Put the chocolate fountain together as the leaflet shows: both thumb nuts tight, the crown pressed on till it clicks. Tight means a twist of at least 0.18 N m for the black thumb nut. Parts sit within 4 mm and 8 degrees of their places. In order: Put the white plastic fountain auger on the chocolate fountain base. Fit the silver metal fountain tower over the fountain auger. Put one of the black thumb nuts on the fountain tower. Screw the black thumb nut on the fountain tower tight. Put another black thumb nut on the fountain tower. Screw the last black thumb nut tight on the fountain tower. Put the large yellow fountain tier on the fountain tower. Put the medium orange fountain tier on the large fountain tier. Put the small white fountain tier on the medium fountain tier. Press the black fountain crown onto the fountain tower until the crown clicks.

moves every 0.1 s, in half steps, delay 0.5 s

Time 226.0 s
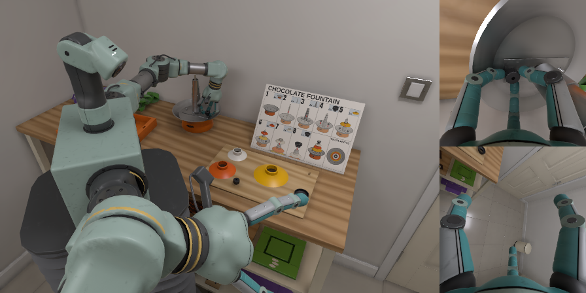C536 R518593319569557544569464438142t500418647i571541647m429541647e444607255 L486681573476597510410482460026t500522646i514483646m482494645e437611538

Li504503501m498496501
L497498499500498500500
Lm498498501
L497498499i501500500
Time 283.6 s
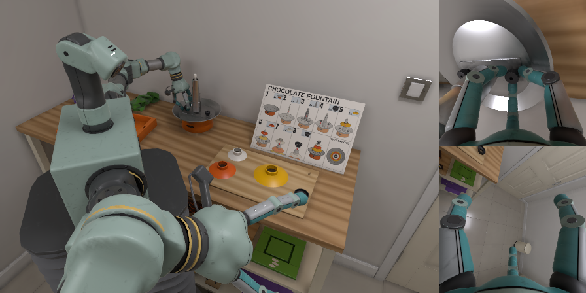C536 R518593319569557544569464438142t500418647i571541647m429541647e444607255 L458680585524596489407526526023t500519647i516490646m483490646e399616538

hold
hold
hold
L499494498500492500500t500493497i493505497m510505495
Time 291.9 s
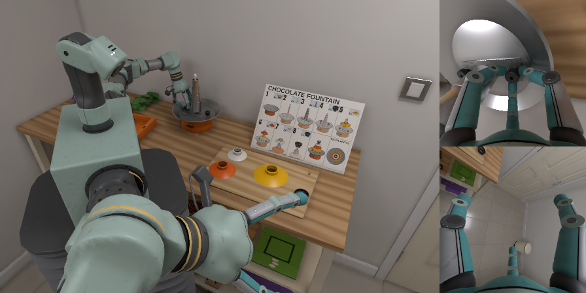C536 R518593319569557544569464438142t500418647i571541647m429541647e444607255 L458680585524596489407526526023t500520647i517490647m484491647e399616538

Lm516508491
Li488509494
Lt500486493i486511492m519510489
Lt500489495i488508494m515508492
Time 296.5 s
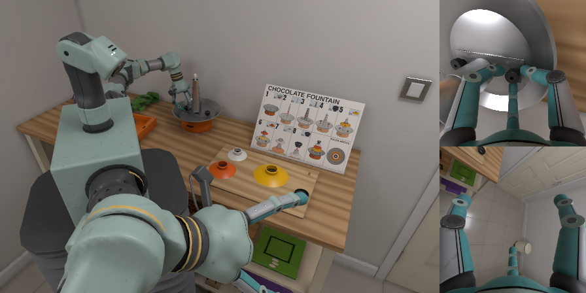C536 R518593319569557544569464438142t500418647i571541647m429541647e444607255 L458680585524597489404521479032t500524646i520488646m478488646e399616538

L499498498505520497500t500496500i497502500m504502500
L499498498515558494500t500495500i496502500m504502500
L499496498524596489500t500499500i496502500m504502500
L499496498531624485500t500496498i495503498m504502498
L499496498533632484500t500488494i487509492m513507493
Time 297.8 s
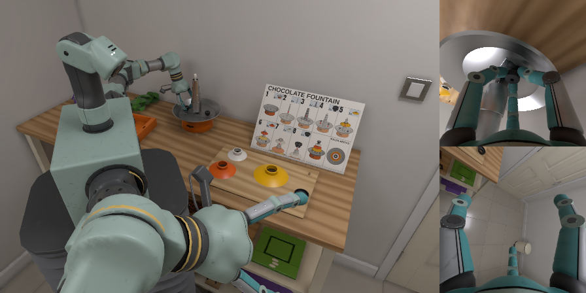C536 R518593319569557544569464438142t500418647i571541647m429541647e444607255 L458681585523597489448522582020t500518646i515491645m484491646e399618538

L499496498500492500500t500497499i496503499m504502498
L499496498496480502500t500501500i501500500m499500500
L499496498487442505500t500502500i502499500m498499500
L500496500476404511500t500503500i502498500m497499500
L497496499468376513500t500503500i502498500m497499500
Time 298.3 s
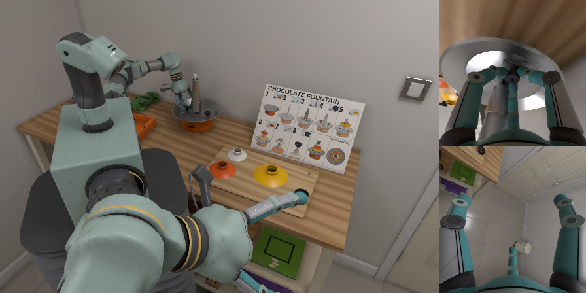C536 R518593319569557544569464438142t500418647i571541647m429541647e444607255 L458681585524597489453521586021t500519646i515491645m483491646e399617538

L497496499467368514500
L496498497469370515500m498499500
L499498498471384514500t500501500i502499500m499499500
L499496498480420509500t500501500m499499500
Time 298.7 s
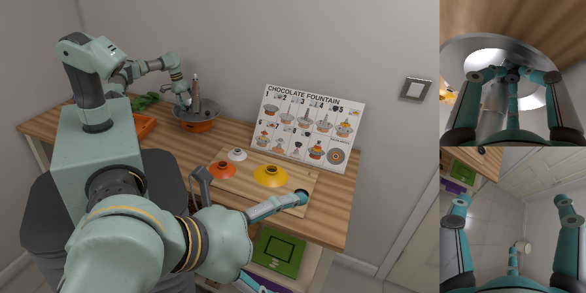C536 R518593319569557544569464438142t500418647i571541647m429541647e444607255 L458681585524597490431525568026t500521646i518490646m481490646e399617538

Lt500501500i502499501m500499500
Lt500501500m500499500
hold
hold
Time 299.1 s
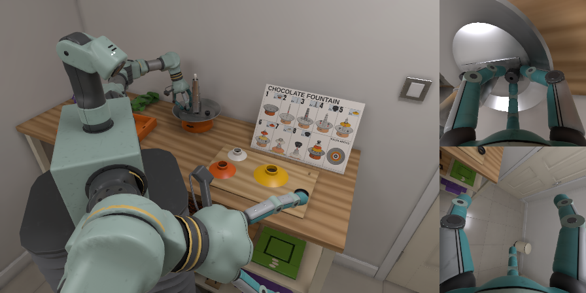C536 R518593319569557544569464438142t500418647i571541647m429541647e444607255 L458681585524597489403524496031t500523647i519488646m479489647e399617538

L499498498502508499500t500495500i496501500m504502500
L499498498505520497500
L499498498515558494500t500495500i495502500m504502500
L498498496524596489500t500495500i496502500m505502500
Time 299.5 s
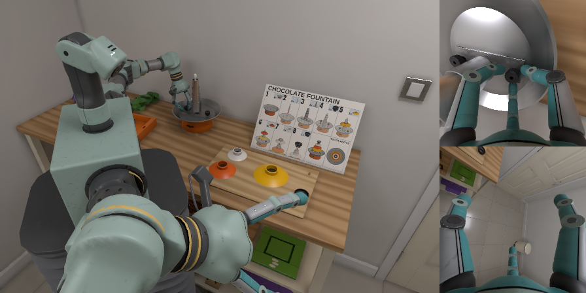C536 R518593319569557544569464438142t500418647i571541647m429541647e444607255 L458680585524596489405521478033t500525647i521489646m479488647e399617538

L498496496532624487500t500496498i495503498m505503498
L499496498533632484500t500489495i487508493m513508493
L499498498533628484500t500483491i480513487m521512486
L499496498529616486500i482512488
L499496498520580491500t500487494i486510492m517509490
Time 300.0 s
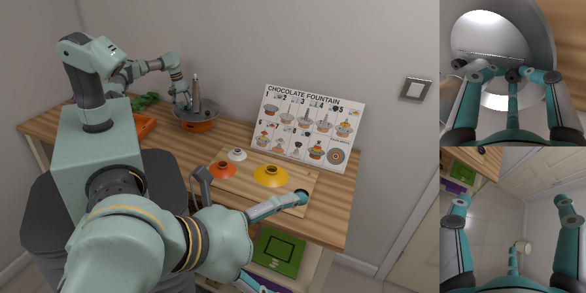C536 R518593319569557544569464438142t500418647i571541647m429541647e444607255 L458681585524596489403524498025t500520647i518490647m482490647e399617538

Lt500490495i489508494m514507492
Lt500489495m515507491
Li489509494m516508491
L500494500501500497500t500486493i486510492m518509489
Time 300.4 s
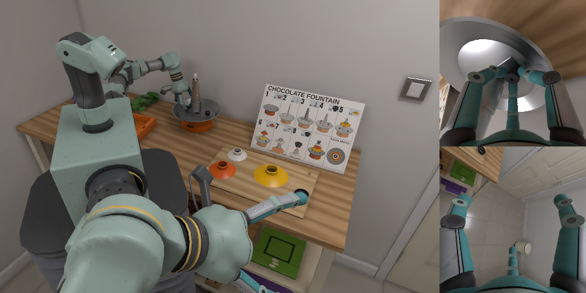C536 R518593319569557544569464438142t500418647i571541647m429541647e444607255 L458681585524596489432525569020t500518646i515490645m484491646e399618538

Lt500484492i484512490m521511487
Lt500483491i482513488m523512485
Lt500487494i486510492m517509490
L499494498500492500500t500496498i495503498m506503497
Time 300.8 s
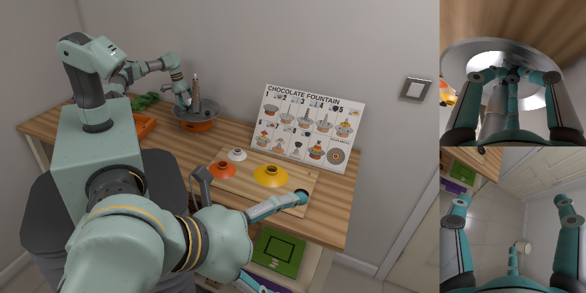C536 R518593319569557544569464438142t500418647i571541647m429541647e444607255 L458681585523597489453521585021t500519646i515490645m483491646e399618538

L497494499496478502500t500501500i500499500m499500500
L497494499487442505500t500502500i502499500m498499500
L499496498476404511500t500503500i502498500m497499500
L499498498468376513500t500503500i502498500m497499500
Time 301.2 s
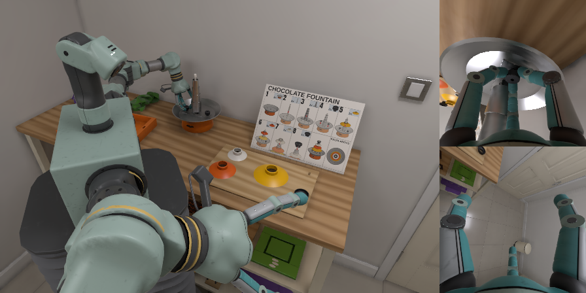C536 R518593319569557544569464438142t500418647i571541647m429541647e444607255 L458681585524597489453521586020t500518646i515491645m484491646e399618538

L499498498467368516500
L497498499469372515500m498499500
L499496498471384514500t500501501i502500501m499499500
L499496498480420509500t500502501i502500501m499499500
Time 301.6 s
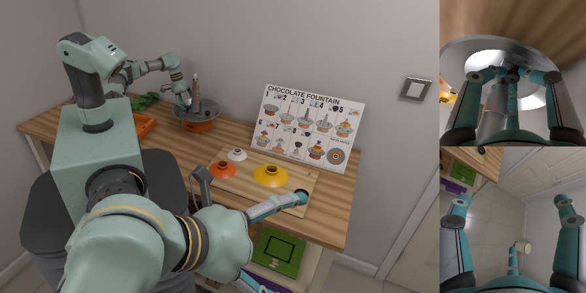C536 R518593319569557544569464438142t500418647i571541647m429541647e444607255 L458680585524597489437524574025t500520646i517490645m482490647e398617538

Li502500501m499499500
Lt500501500
Li501498501
Li501498500
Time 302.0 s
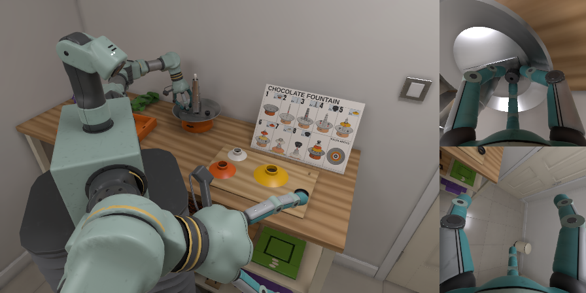C536 R518593319569557544569464438142t500418647i571541647m429541647e444607255 L458681585524597489403524505030t500523646i519488645m479489647e399617538

Lt500495500i497501500m504502500
L499498498502506499500i495502500
L499498498505520497500t500495500m505502500
L498498496514558492500t500495500i495502500m505502500
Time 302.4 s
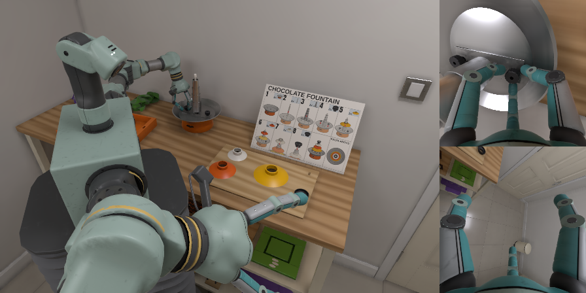C536 R518593319569557544569464438142t500418647i571541647m429541647e444607255 L458681585524597489405521478033t500525647i521489647m478488647e399617538

L498496496524596489500t500496498i495502498m505503498
L497496499531624485500t500489495i488508493m512507493
L499498498533632484500t500486493i485510490m516509490
L498496501533628484500t500489495i488509493m514507492
L499496498531616485500t500488494i487509492m515508491
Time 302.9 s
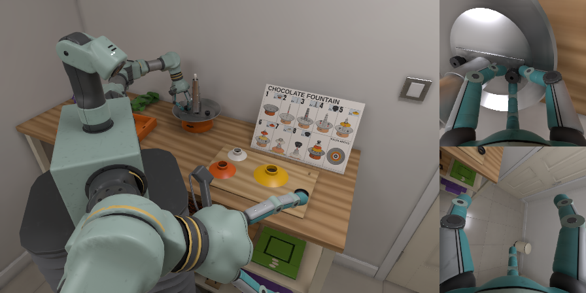C536 R518593319569557544569464438142t500418647i571541647m429541647e444607255 L458681585524596489404522485025t500520647i518490647m482490647e399617538

L500496500522580490500t500486493i485511491m517509490e497494499
Lt500485492i484512490m519510488
L500494500t500487494i487511493m517509490
Lt500485493i485512491m520510488
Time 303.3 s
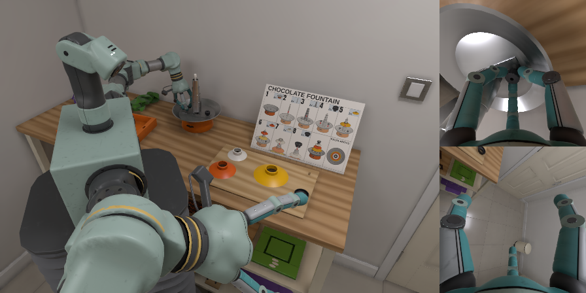C536 R518593319569557544569464438142t500418647i571541647m429541647e444607255 L458681585524596489420526554021t500518646i515491645m484491646e399618538

Lt500484492i484513490m521511487
Lt500488495i488510493m517509491
L500494500497492499500t500496498i496503498m506503497
L500494500496478500500t500501500i501500500m499500500
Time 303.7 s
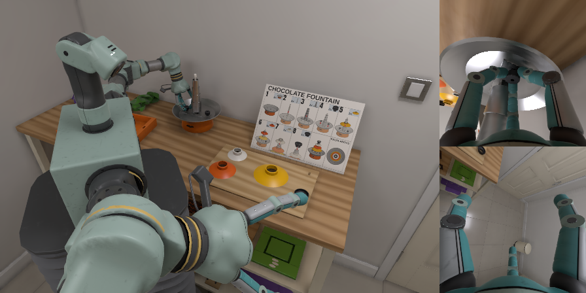C536 R518593319569557544569464438142t500418647i571541647m429541647e444607255 L458681585523597489453521586020t500518646i514491645m484491646e399617538

L500496500487442505500t500502500i502499500m498499500
L499496498478404510500t500503500i502498500m497499500
L499498498469376515500t500503500i501498500m497499500
L499496498467366514500
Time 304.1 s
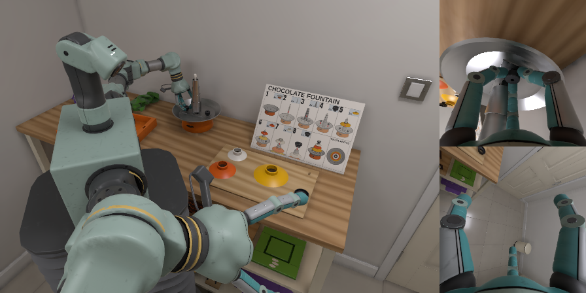C536 R518593319569557544569464438142t500418647i571541647m429541647e444607255 L458681585523597489453521586020t500518646i514491645m484491646e399617538

L497496499467370514500i501499500m498499500
L496496497471384514500t500501500i502499500
L496498497480420509500t500501500m499499500
Lt500502500i502500501
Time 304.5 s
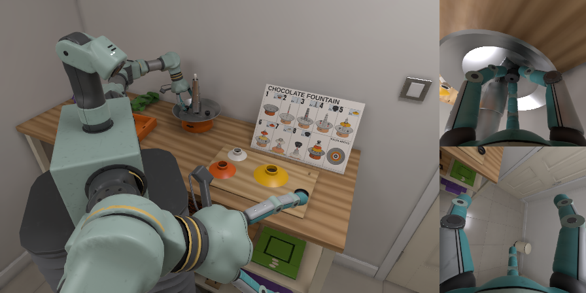C536 R518593319569557544569464438142t500418647i571541647m429541647e444607255 L459681585524597490425525561027t500522646i518489645m481490647e399617538

Li502500501
hold
hold
L499496498502508499500t500496500i496501500m505502500
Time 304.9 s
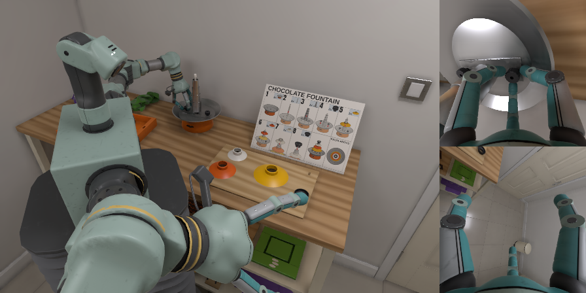C536 R518593319569557544569464438142t500418647i571541647m429541647e444607255 L458680585524597489403523489031t500523646i519488645m479489647e399617538

L499496498505520497500
L499496498515558494500t500496500i496502500m505502500
L499498498524596489500t500496500i496502500m504502500
L499498498532624487500t500496500i496502500m503502500
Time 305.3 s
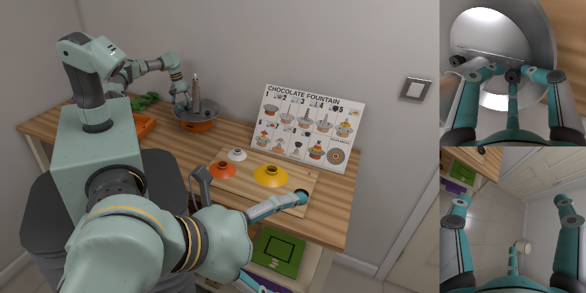C536 R518593319569557544569464438142t500418647i571541647m429541647e444607255 L458681585524596489405521478033t500525646i521489646m479488647e399617538

L499498498533632486500t500497499i495503498m505503498
L499498498533628484500t500489495i486509492m516509491
L499498498529616486500t500483491i479514486m523513485
L499498498519580489500t500485493i483512489m521511487
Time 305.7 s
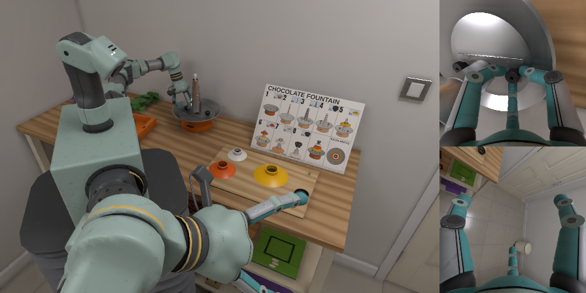C536 R518593319569557544569464438142t500418647i571541647m429541647e444607255 L458680585524596489403525507024t500521647i517490647m483490647e399617538

Lt500487493i484511490
hold
L497496499502502499500t500486493
Li484511490m522511486
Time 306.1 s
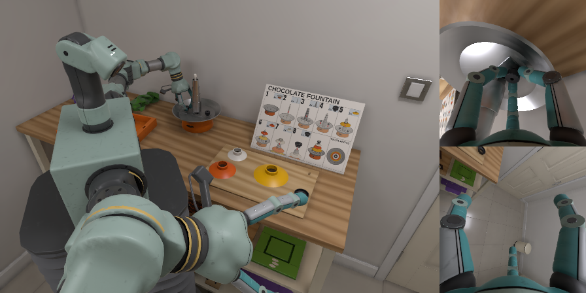C536 R518593319569557544569464438142t500418647i571541647m429541647e444607255 L458681585524596489438524575020t500519646i515490646m484491647e399618538

Lt500485492i482512489m523512485
Lt500488495i486509493m518509490
L497496499498492501500t500496498i495503498m506503497
L499496498496480502500t500501500i501500500m499500500
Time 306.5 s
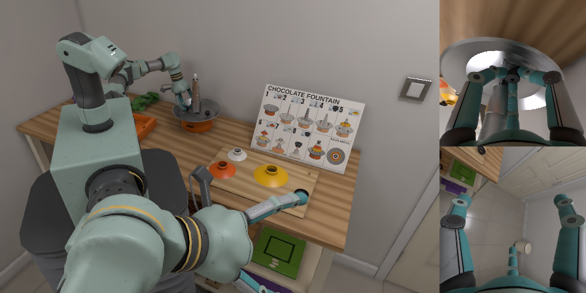C536 R518593319569557544569464438142t500418647i571541647m429541647e444607255 L458681585524596489453522585020t500519646i515491645m484491647e399618538

L500496500487442505500t500502500i502499500m498499500
L499496498476404511500t500503500i502498500m497499500
L499496498468376513500t500503500i502498500
L499498498467368514500t500502500m498499500
L499496498469372515500m497498500
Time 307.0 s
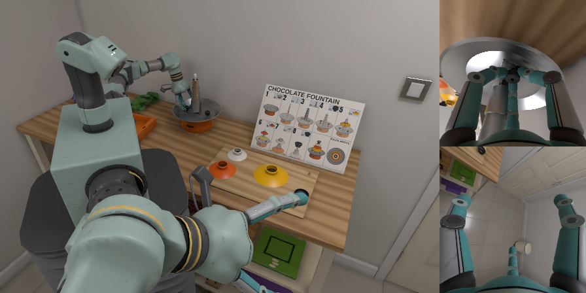C536 R518593319569557544569464438142t500418647i571541647m429541647e444607255 L458681585524597489451522584021t500519646i515490645m484491647e399617538

L497496499471384514500t500501500i502500500
L496496497480420509500i502500501
Lt500502501i502499501
Li502499501
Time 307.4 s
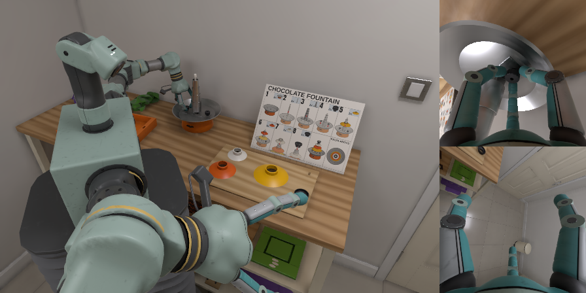C536 R518593319569557544569464438142t500418647i571541647m429541647e444607255 L458681585524596489414526543028t500523646i518488646m481490647e399617538

hold
hold
L499498498502508499500t500495500i496502500m506503499
L501498497505520497500
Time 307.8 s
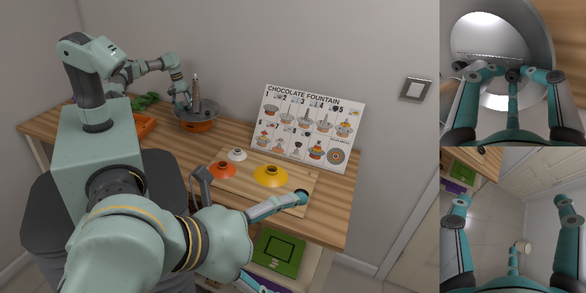C536 R518593319569557544569464438142t500418647i571541647m429541647e444607255 L458681585524596489404522481032t500524646i520488646m478488647e398617538

L499498498515558494500t500495500i496502500
L499496498524596489500t500495500i496502500m504502500
L499496498532624487500t500492496i490506495m509505495
L499496498533632484500t500484492i481512489m519510489
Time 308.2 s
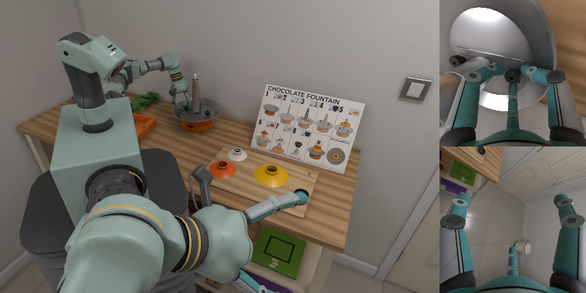C536 R518593319569557544569464438142t500418647i571541647m429541647e444607255 L458681585524596489405522479032t500524647i521488647m479488647e398617538

L499498498533628484500t500483490i479513486m522512486
L499496498529616486500t500485493i482512489m520511488
L499494498520580491500
Lt500485493i483512489m522511487
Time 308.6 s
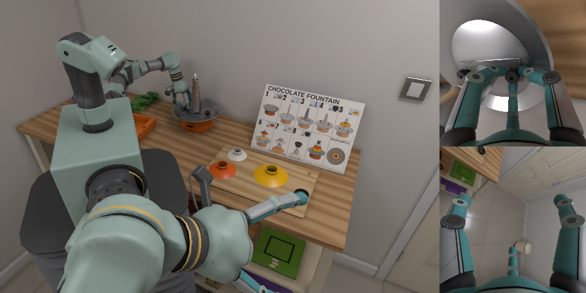C536 R518593319569557544569464438142t500418647i571541647m429541647e444607255 L458681585524596489407526526023t500519647i516490647m483491647e399617538

hold
hold
L499494498501500497500
hold
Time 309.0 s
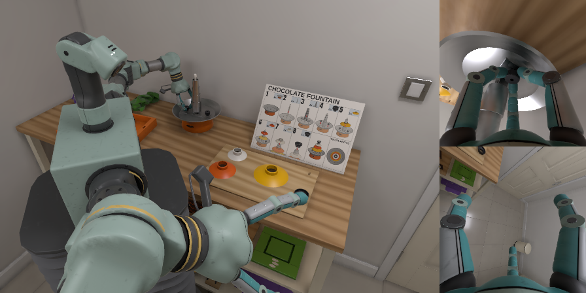C536 R518593319569557544569464438142t500418647i571541647m429541647e444607255 L458681585523597489448522582020t500518646i514490645m484492646e399618538

Li484512490m522510486
hold
Lt500488494i488509493m517508490
L499494498500492500500t500496498i496503498m506503497
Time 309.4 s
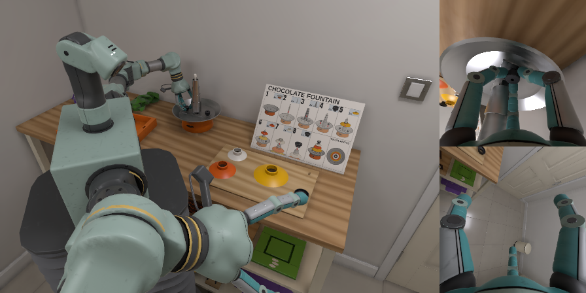C536 R518593319569557544569464438142t500418647i571541647m429541647e444607255 L458681585523597489453521585020t500518646i514491645m484492646e399618538

L499494498496480502500t500501500i500499500m499500500
L499496498487442505500t500502500i501499500m498499500
L499496498476404511500t500503500i502498500m497499500
L499498498469376515500t500503500i502498500m497499500
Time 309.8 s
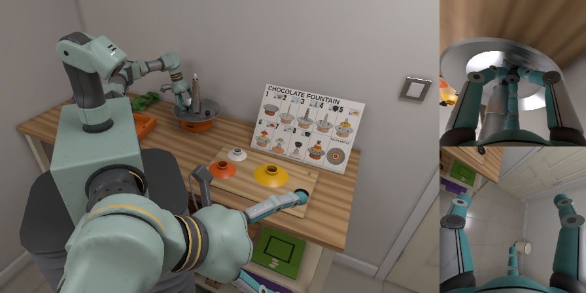C536 R518593319569557544569464438142t500418647i571541647m429541647e444607255 L458681585524597489453521585020t500518646i515491645m484492646e399618538

L499498498467368516500
L497498499468372513500m497498500
L497498499472384511500t500501500i502500501m498498500
L497496499480420509500t500501500i502500501
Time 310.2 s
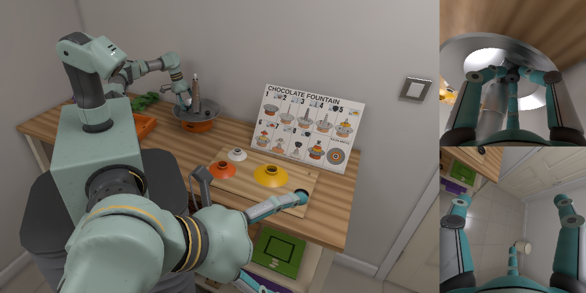C536 R518593319569557544569464438142t500418647i571541647m429541647e444607255 L458681585524596489430525567026t500521646i517490645m482490647e398617538

Lt500501500i502499501
hold
Lt500501500i501499500
Li501498500
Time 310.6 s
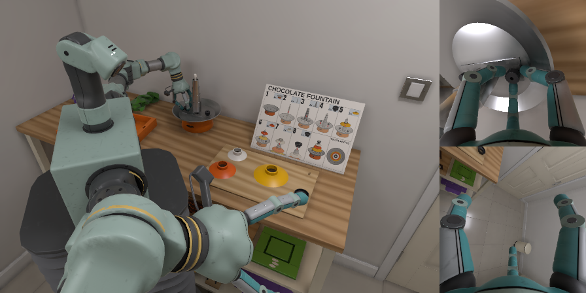C536 R518593319569557544569464438142t500418647i571541647m429541647e444607255 L458681585524596489403524496031t500523646i519488646m479489647e398617538

Lt500496501i497501501m504502500
L501498497502506499500i496501501m505502500
L501498497505520497500t500495500i496502500m505502500
L498498496515558494500t500495500i495503500m505503500
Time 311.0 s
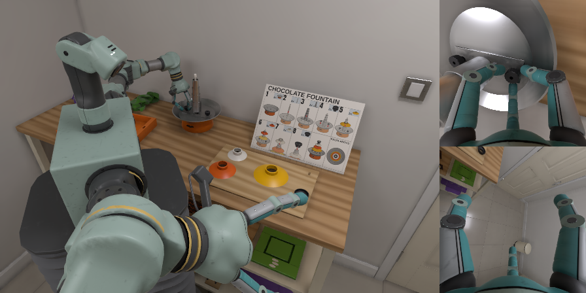C536 R518593319569557544569464438142t500418647i571541647m429541647e444607255 L458681585524597489405521478033t500525646i521489646m478488647e399617538

L498496496524596489500t500495498i495503498m505503498
L497496499531624485500t500489495i487507493m512507493
L499496498533632484500t500487493i485509490m516508490
L499496498533630484500t500490496i490507494m512506494e497496499
L499494498529616486500t500490496i489508494m513507493
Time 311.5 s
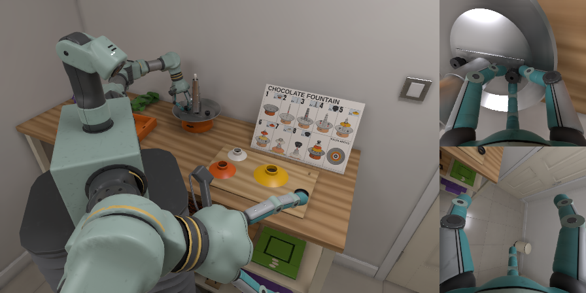C536 R518593319569557544569464438142t500418647i571541647m429541647e444607255 L459681585524596489403523490024t500520647i517490647m483490647e399617538

L500494500519580489500t500491496i490508495m513506493
L500494500511540494500
hold
Lt500489495i489508494m515507492
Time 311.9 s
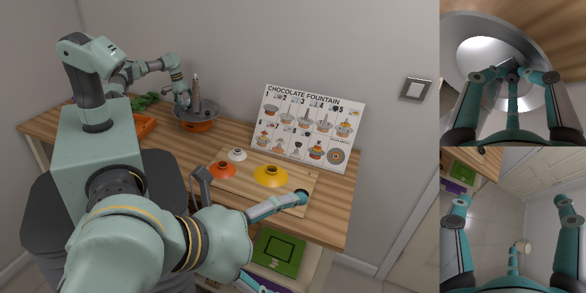C536 R518593319569557544569464438142t500418647i571541647m429541647e444607255 L458681585523597489425525562021t500518646i515490645m484491646e399618538

Lt500488494i487509493m517508490
Lt500490496i490507495m513507493
L499494498499492498500t500497499i496503499m505502498
L499494498496478500500t500501500i501500500m499500500
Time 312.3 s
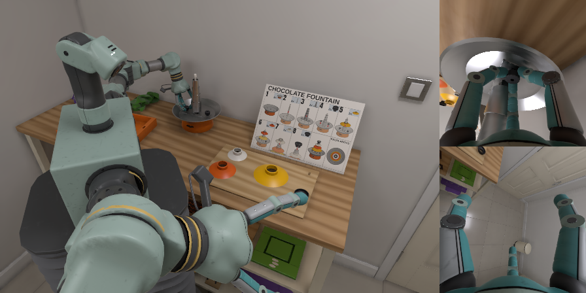C536 R518593319569557544569464438142t500418647i571541647m429541647e444607255 L458681585523597489453521586021t500518646i515491645m483491647e399618538

L499494498487442505500t500502500i502499500m498499500
L499496498476404511500t500503500i503498500m497498500
L499498498469376515500t500504500i503497500m496498500
L499498498467366516500
L497498499469370515500i501499500
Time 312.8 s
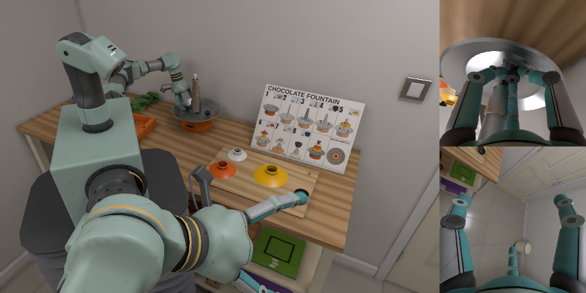C536 R518593319569557544569464438142t500418647i571541647m429541647e444607255 L458681585524596489450522583023t500520647i516490646m483490647e399617538

L497496499473384513500i501500501
L497496499480422509500t500501500i502500501
L498496496489460504500
hold
